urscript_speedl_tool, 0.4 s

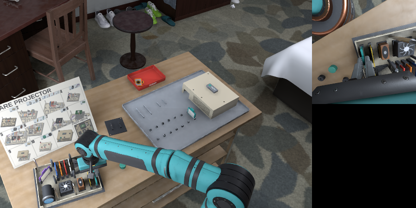R -203 1151 678, 0 100 0, -93 0 -36, 8. Camera 1216, 4 72 70, 100 -6 0

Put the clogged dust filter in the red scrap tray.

speedl(in_tool([0.000, 0.002, -0.047, 0.00, 0.00, 0.00]), a=5)
rq_move(255)
